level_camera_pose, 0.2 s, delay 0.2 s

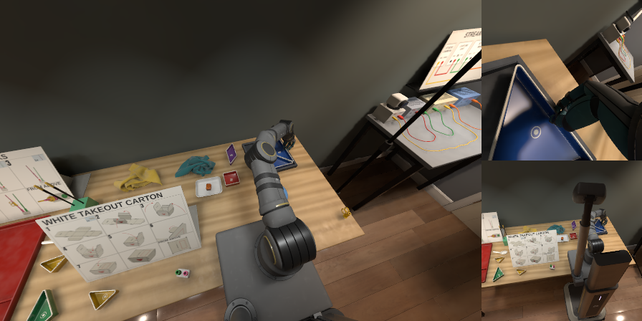R 270 715 642, -17 98 -8, 88 18 44, 2, tips 14 29 104, 17 44 104, 3 42 105. Base. Camera 749, 0 79 61, 100 0 0
R568679411483598492588518544002t500500500i500500500m500500500 B500500500

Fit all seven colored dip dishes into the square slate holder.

R567673410483598492588519544029t499486499i500517501m500518500
